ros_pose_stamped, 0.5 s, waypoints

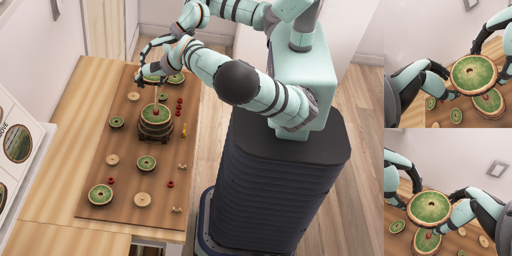R 466 5 293, 5 49 -87, 100 -9 1, 69, tips 11 -2 104, 19 83 105, 5 76 105. L 466 92 293, 2 -25 -97, -100 -10 0, 38, tips 13 -14 105, 18 -65 105, 4 -65 105. Base. Camera 347 1019 1083, -2 -69 -72, -99 -8 10
right_pose: {position: {x: 0.4661, y: 0.0049, z: 0.2926}, orientation: {x: -0.713, y: -0.655, z: -0.188, w: 0.168}}
right_gripper: {position: 0.0685}
right_thumb: {thumb_x: 0.0106, thumb_y: -0.0017, thumb_z: 0.1044}
right_index: {index_x: 0.0187, index_y: 0.0828, index_z: 0.1049}
right_middle: {middle_x: 0.0051, middle_y: 0.0761, middle_z: 0.1050}
left_pose: {position: {x: 0.4662, y: 0.0919, z: 0.2931}, orientation: {x: 0.734, y: -0.667, z: 0.095, w: 0.086}}
left_gripper: {position: 0.0380}
left_thumb: {thumb_x: 0.0132, thumb_y: -0.0143, thumb_z: 0.1047}
left_index: {index_x: 0.0177, index_y: -0.0648, index_z: 0.1052}
left_middle: {middle_x: 0.0036, middle_y: -0.0649, middle_z: 0.1054}
base: {forward: 0.0000, left: 0.0000, turn_left: 0.000}

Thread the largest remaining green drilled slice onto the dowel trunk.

right_pose: {position: {x: 0.4508, y: -0.0044, z: 0.2866}, orientation: {x: -0.713, y: -0.652, z: -0.190, w: 0.173}}
right_gripper: {position: 0.0539}
right_thumb: {thumb_x: 0.0126, thumb_y: 0.0023, thumb_z: 0.1044}
right_index: {index_x: 0.0199, index_y: 0.0785, index_z: 0.1059}
right_middle: {middle_x: 0.0052, middle_y: 0.0767, middle_z: 0.1050}
left_pose: {position: {x: 0.4510, y: 0.0806, z: 0.2851}, orientation: {x: 0.731, y: -0.672, z: 0.090, w: 0.083}}
left_gripper: {position: 0.0230}
left_thumb: {thumb_x: 0.0166, thumb_y: -0.0181, thumb_z: 0.1040}
left_index: {index_x: 0.0187, index_y: -0.0613, index_z: 0.1054}
base: {forward: 0.0000, left: -0.0003, turn_left: 0.000}
